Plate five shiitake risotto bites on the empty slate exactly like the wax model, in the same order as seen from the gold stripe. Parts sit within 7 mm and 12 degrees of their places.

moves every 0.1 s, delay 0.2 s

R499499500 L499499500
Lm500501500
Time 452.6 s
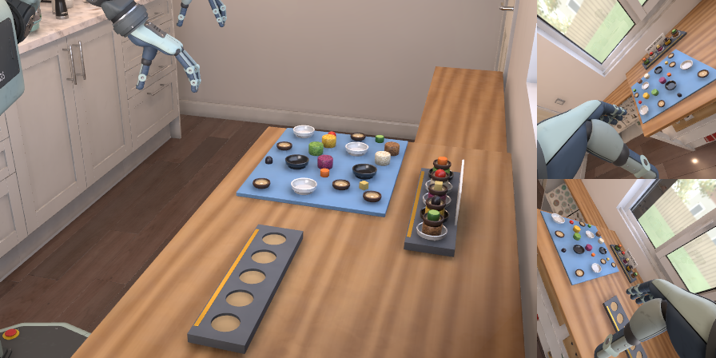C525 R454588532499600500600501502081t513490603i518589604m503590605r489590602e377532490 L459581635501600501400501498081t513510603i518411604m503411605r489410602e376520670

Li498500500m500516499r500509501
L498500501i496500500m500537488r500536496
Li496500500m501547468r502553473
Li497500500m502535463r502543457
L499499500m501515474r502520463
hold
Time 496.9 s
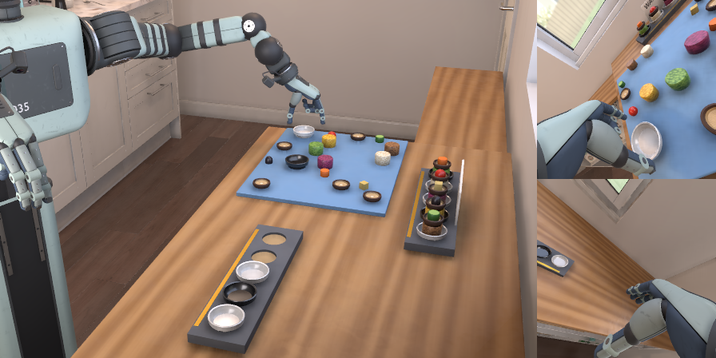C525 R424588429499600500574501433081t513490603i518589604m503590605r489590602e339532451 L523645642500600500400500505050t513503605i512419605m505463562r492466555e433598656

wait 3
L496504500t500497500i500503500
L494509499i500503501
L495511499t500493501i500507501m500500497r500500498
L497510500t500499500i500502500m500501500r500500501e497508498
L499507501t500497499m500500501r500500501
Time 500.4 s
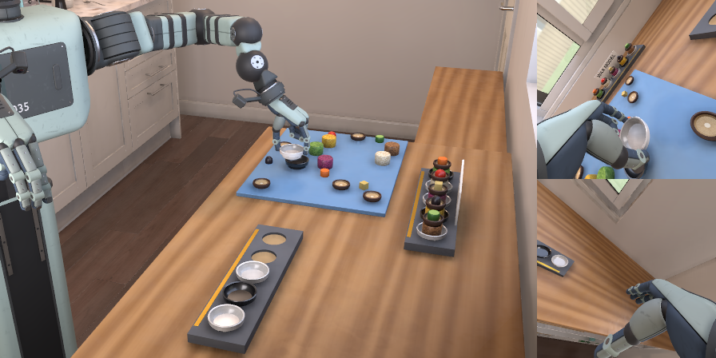C525 R424588429499600500574501433081t513490603i518589604m503590605r489590602e339532451 L513639582501600501406501534033t512492605i513429606m505463555r492465549e457587648

L490499449500507500500
L490499448500507500500
L491499449500508500500t501493500m500499499r500499499
L491499449500508500500
L490499449499507500500
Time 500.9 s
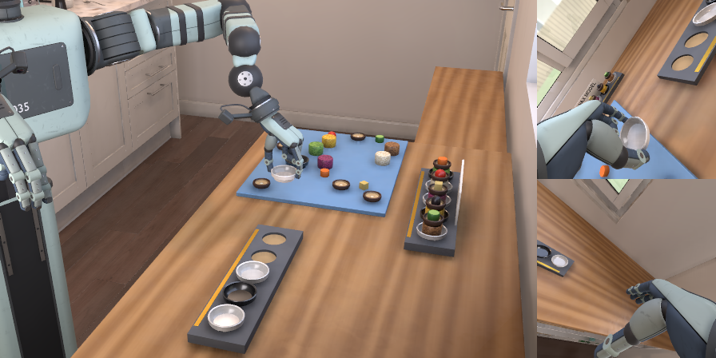C525 R424588429499600500574501433081t513490603i518589604m503590605r489590602e339532451 L508639550501600501412500548033t512492605i513429606m505463555r492465549e477576629

L490499448499507500500
L490499449500508500500
L491499449500508499500
L491500449499507499500
L491502453499507500500
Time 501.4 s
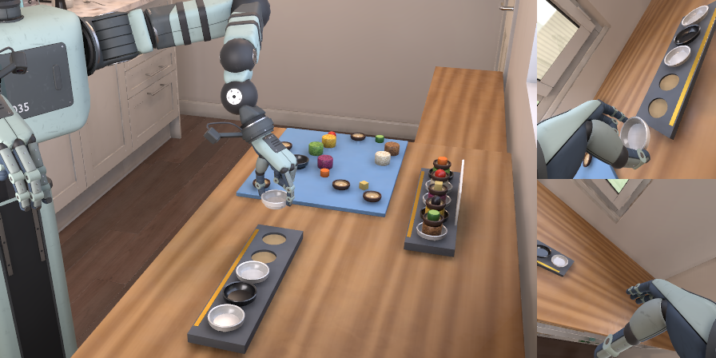C525 R424588429499600500574501433081t513490603i518589604m503590605r489590602e339532451 L503639522501600501420500560034t513492605i513430606m505462554r492464548e488568602

L492503457499508500500e501505462
L494505465500508500500
L495507473500507500500
L496507481499506500500
L497507487499504500500
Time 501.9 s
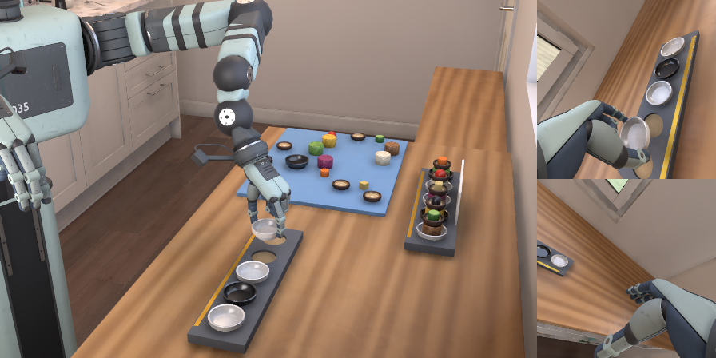C525 R424588429499600500574501433081t513490603i518589604m503590605r489590602e339531451 L500642498500600500430500571034t513492605i513430606m505462554r492464548e489568580

L498506493
L498504497
L499502500
hold
hold
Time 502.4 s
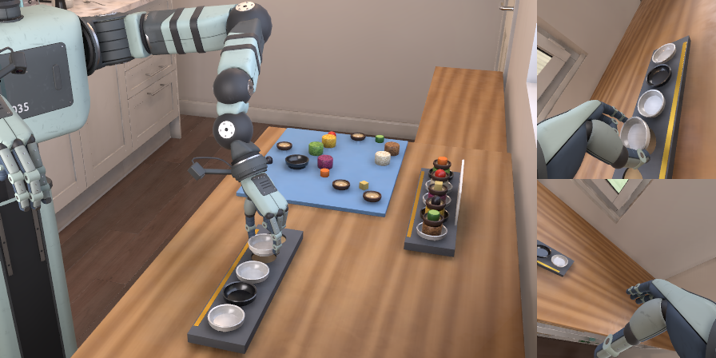C525 R424588429499600500574501433081t513490603i518589604m503590605r489590602e339531451 L499645492500600500433501574034t513492605i513430606m505462554r492464548e489570574

hold
L499499501500501500500
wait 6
L500500502
hold
hold
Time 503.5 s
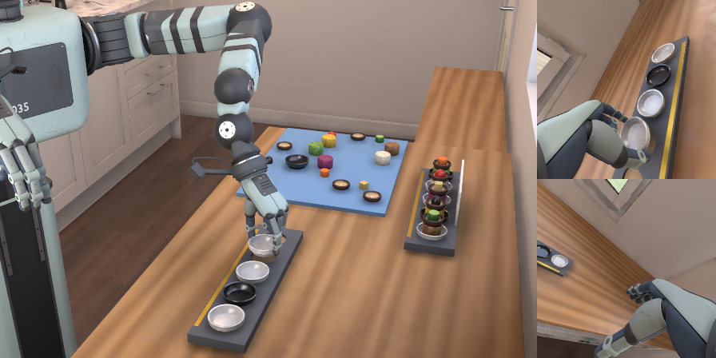C525 R424588429499600500574501433081t513490603i518589604m503590605r489590602e339531451 L499645492500600500434500575034t513492605i513430606m505462554r492464548e489570574

hold
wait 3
L499503501
L498507502
L498509502
L499507501
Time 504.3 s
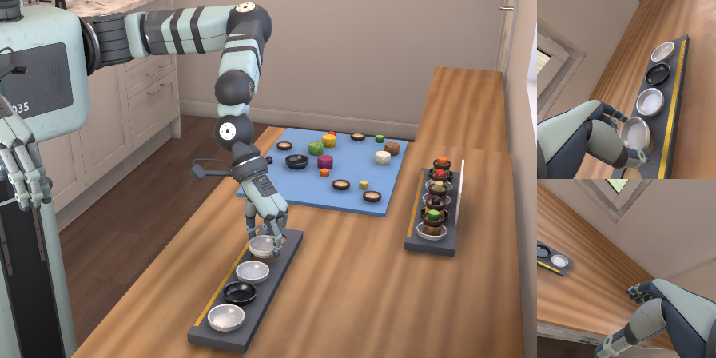C525 R424588429499600500574501433081t513490603i518589604m503590605r489590602e339531451 L499647493500600500434500575034t513492605i513430606m505462554r492464548e489570574

L500505501
hold
hold
L499500501
hold
